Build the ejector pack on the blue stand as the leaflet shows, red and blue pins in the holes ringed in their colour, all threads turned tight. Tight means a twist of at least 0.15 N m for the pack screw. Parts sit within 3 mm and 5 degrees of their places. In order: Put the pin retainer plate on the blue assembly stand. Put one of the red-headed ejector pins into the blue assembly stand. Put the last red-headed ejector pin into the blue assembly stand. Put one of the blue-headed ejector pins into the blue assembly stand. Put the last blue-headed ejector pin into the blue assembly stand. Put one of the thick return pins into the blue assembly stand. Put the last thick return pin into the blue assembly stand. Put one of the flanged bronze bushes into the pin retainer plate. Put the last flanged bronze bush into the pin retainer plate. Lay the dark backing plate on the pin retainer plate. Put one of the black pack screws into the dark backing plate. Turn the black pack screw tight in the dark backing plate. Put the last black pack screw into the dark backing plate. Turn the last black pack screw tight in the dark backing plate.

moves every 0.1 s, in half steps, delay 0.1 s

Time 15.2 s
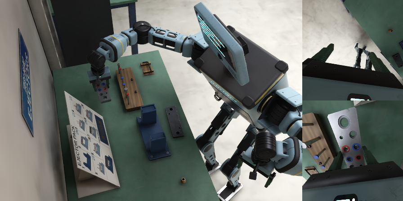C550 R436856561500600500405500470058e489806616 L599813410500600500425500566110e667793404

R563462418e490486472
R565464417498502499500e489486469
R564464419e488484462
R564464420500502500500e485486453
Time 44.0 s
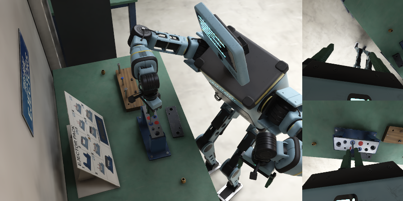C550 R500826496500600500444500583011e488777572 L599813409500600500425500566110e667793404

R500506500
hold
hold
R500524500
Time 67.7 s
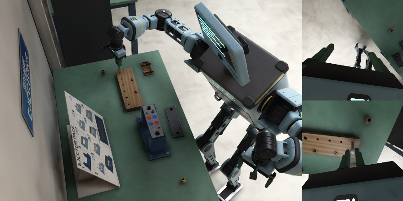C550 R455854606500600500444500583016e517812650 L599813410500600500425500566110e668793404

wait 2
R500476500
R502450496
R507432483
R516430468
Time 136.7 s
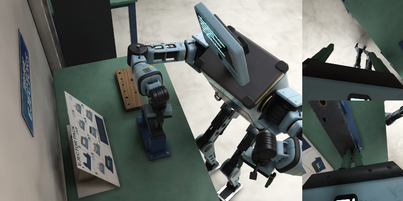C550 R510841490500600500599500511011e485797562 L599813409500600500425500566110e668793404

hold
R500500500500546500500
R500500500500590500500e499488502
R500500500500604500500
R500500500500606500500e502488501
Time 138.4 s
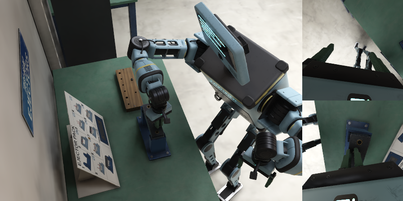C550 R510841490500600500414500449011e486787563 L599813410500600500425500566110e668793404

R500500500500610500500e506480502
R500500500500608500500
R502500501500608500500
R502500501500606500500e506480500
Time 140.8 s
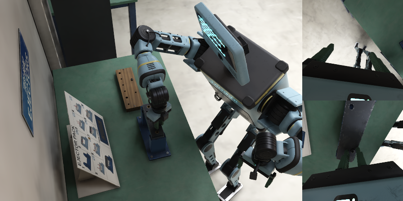C550 R510840490500600500572500570022e492772563 L599813410500600500425500566110e668793404

hold
R500502500
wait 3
R499470502500498500500
R496442509500492500505
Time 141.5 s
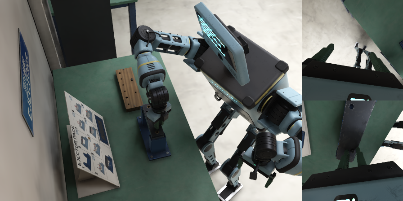C550 R510841490500600500572500570022e492772563 L599813410500600500425500566110e668793404

R489430532500474500500e504476543
R479442561500456500500e494492567
R470472583500448500500e477528586
R464506596500446500500e473548595
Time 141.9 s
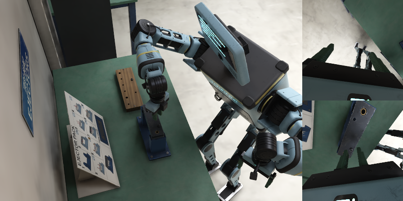C550 R507828497500600500558500582027e492769572 L599813409500600500425500566110e668793404

R463526599503446499500
R465528598502446501500
R467530599500446500500
R465530600500446500500
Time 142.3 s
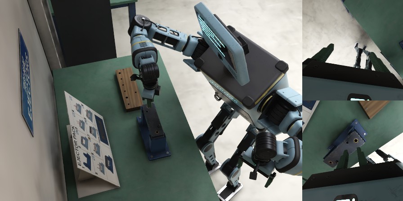C550 R500831518500600500520500598027e488779594 L599813409500600500425500566110e668793404

R465530600502446501500e518546596
R465528600502446501500e527546596
R465528598503446499500e533548592
R465528598503446499500e539550588
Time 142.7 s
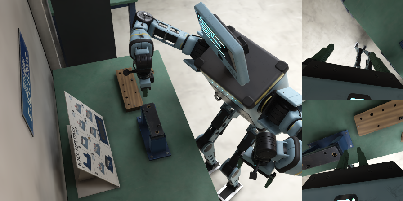C550 R492838540500600499480501598027e491790616 L599813410500600500425500566110e668793404

R465528598502446501500e546548582
R465528598500446500500
R465528598500446500500
R465528598502448501500
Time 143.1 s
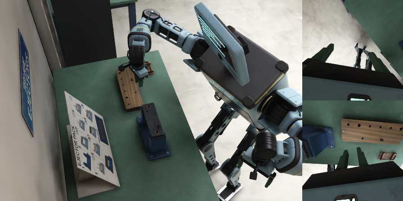C550 R484844561500600499443501582027e501801635 L599813410500600500425500566110e668793404

R465530598502446501500
R466532596502446501500
R470546587502446501500
R474562572502448501500e546530530
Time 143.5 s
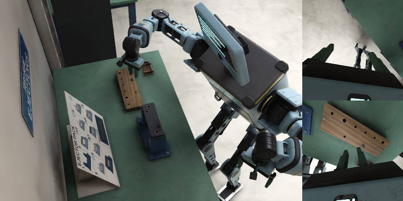C550 R477851582500600499415501553027e514811648 L599813410500600500425500566110e668793404

R484564543502464501500e528524516
R492554518500480500500
R498530504
hold
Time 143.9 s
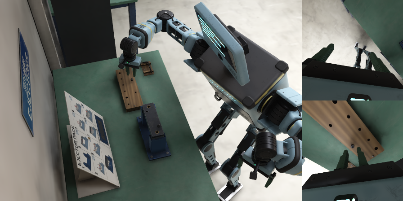C550 R473863592501600500404501528027e521816652 L599813410500600500425500566110e668793404

hold
R500500500
R500504500
R501518498
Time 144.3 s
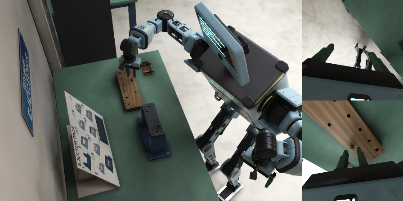C550 R473865592500600500404500528027e521816652 L599813410500600500425500566110e668793404

R501532498
R501532498
R500526500
R500514500
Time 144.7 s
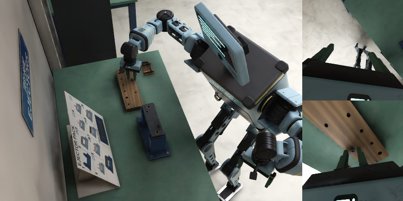C550 R473870592501600500404501528027e521815652 L599813410500600500425500566110e668793404

R500504500
hold
R500500500500500500473
hold
hold
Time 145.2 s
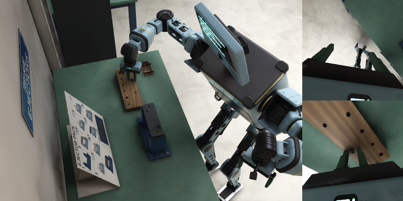C550 R473872592500600500404500528020e521815652 L599813410500600500425500566110e668793404

hold
hold
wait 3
R500474500
R501446498500496500500
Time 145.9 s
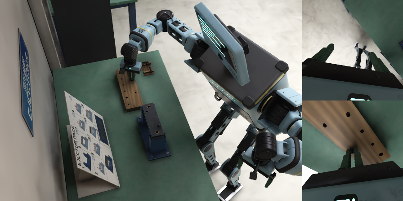C550 R473871592501600500404501528012e521815652 L599813410500600500425500566110e668793404

R504422486500476500500
R508412471500454500500
R513418447500438500500
R519432423501428498500
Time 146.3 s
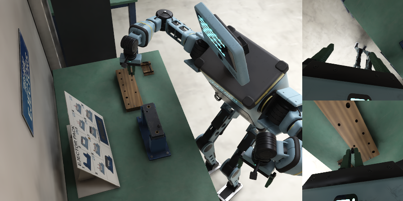C550 R475854588500600499400500504012e519813651 L599813410500600500425500566110e668793404

R523450410501426498500
R526464402500426500500
R530470398500426500500
R527470399498426499500e444448431 Le502500501
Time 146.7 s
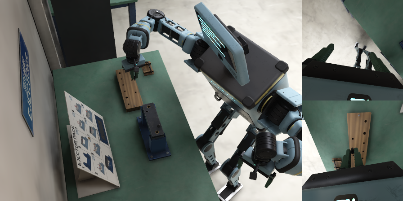C550 R480844568500600501413500450012e506805641 L599813410500600500425500566110e668793404

R527470399498426499500
R527470399498426499500
R528472397500426500500
R528470397498426499500
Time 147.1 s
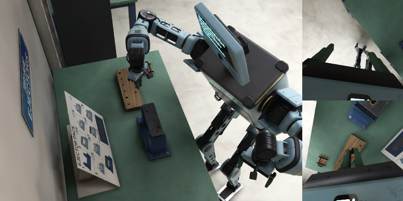C550 R486837546500600500453500412012e495795624 L599813410500600500425500566110e668792404

R527470399498426499500e471456408
R527472399498424499500
R527478399500426500500
R526492407500430500500
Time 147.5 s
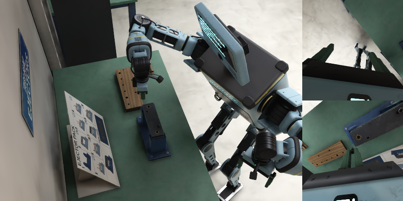C550 R492831524500600500508500400012e488785603 L599813410500600500425500566110e668792404

R518518436498448499500
R509536469498470499500e494510474
R501528492497486501500e498506495
R500510500
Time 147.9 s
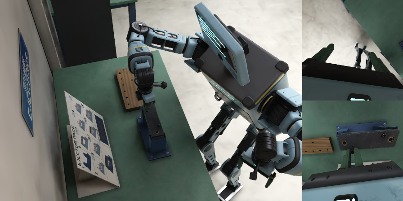C550 R495835512500600500540500409012e485785588 L599813409500600500425500566110e668792404

hold
hold
R500504500
R500510500
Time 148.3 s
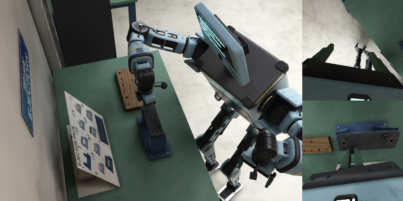C550 R495835512500600500541500409012e485785588 L599813409500600500425500566110e668793404

R500514500
R500512500
R500508500
hold
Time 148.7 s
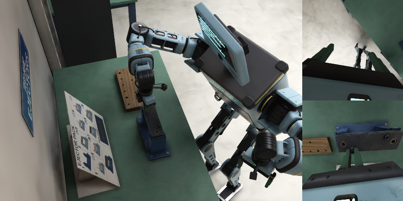C550 R495838512500600500541500409012e485786588 L599813409500600500425500566110e668793404

hold
hold
R500508500
R500516500500508500500
R500514500500544500500
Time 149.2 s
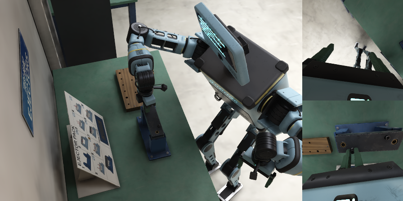C550 R495839512500600500540500409012e485787588 L599813410500600500425500566110e668793404

R500504500500582500500e503490499
R500502500500600500500
R500502500500602500500e504486500
R501502498500604500500
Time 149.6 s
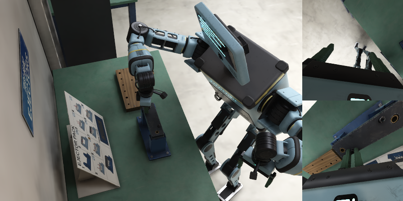C550 R495840512500600500482500402012e485786588 L599813410500600500425500566110e668792404

R501502498500604500500e504486502
R501502498500604500500
R499502497500604500500e504486500
R499502497500604500500
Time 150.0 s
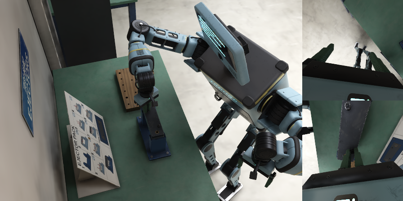C550 R496840512500600500418500443012e486783588 L599813410500600500425500566110e668792404

R499502497500606500500e504486500
R499502497498604499500
R499502497498604499500e506484500
R499502497500604500500
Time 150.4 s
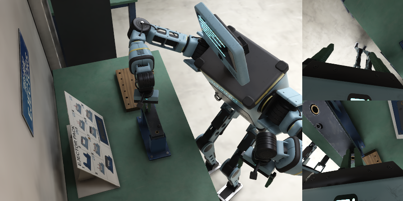C550 R496840512500600500402500517012e487780588 L599813410500600500425500566110e668792404

R499502497500606500500
R497502497499604502500e505484498
R497502497499604502500e501496498
R497502497499604502500
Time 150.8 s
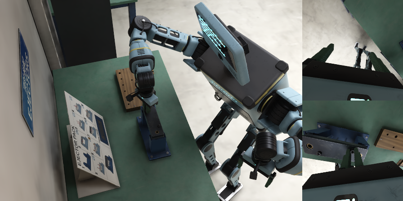C550 R496840512500600500443500582012e488777588 L599812410500600500425500566110e668792404

R496502498500604500500
R496502498500604500500e500500500
R496502498499604502500
R496502498499604502500
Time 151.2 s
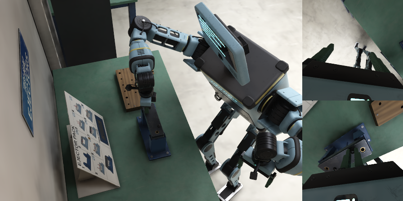C550 R496840512501600500517500599012e488777588 L599813410500600500425500566110e668792404

R496502498499604502500
R496502498499606502500
R498502499500598500510
R498502499500560500508
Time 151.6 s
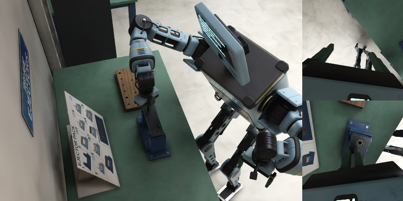C550 R496840512500600500581500558012e489775588 L599813410500600500425500566110e668792404

R498502499499522502500
hold
R500500500500492500500
R500500500500452500500e499502502
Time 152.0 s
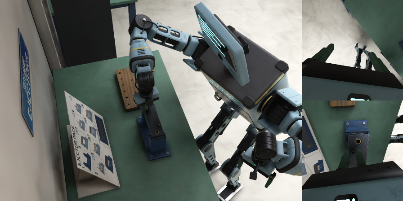C550 R496841512500600500590500543020e489775588 L599813410500600500425500566110e668792404

R500500500500412500500
R500498500500392500500
R500500500500388500500e493518501
R500500500500390500500
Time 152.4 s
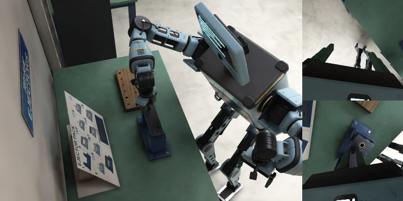C550 R496841512500600500546500589020e488777588 L599813410500600500425500566110e668792404

R500500500500388500500
R499500502500388500500e496514500
R500500500500388500500
R500500500502388501500
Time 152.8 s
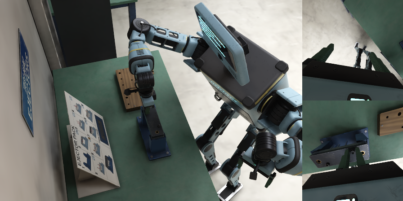C550 R495841512500600499465501594020e487781589 L599813410500600500425500566110e668793404

R500500500500390500500e496512500
R500500500500388500500
R500500500500388500500
R500502500500388500500e496512498
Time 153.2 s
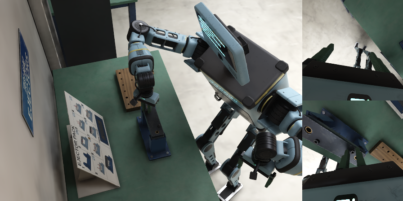C550 R496841512500600500407500536020e486784588 L599813410500600500425500566110e668792404

R500500500500388500500
R500500500500390500500
R500500500500390500500e497510501
R500500500500388500500
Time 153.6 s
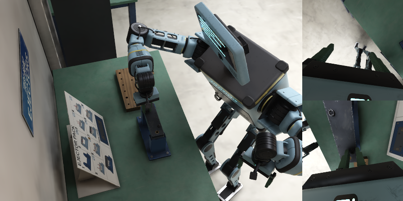C550 R496841512501600500410500456020e485787588 L599813409500600500425500566110e668792404

R500500500500388500500
R500500500500388500500e497510501
R500500500500390500500
R500498500500390500500e498506499
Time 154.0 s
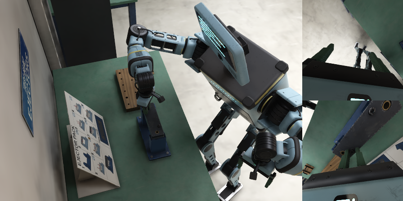C550 R495841512500600500473500404020e484789588 L599813410500600500425500566110e668793404

R500500500500388500500
R500502500500388500500
R500502500500388500500e497512501
R500500500498388499500
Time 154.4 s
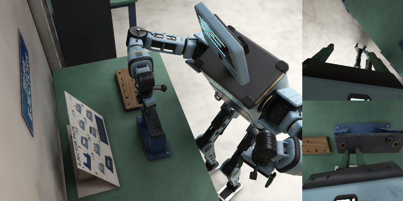C550 R496841512500600501554500416020e483792588 L599813409500600500425500566110e668792404

R500498500498390499500e499506502
R500500500500390500500
R500500500500396500500
R500500500500434500500
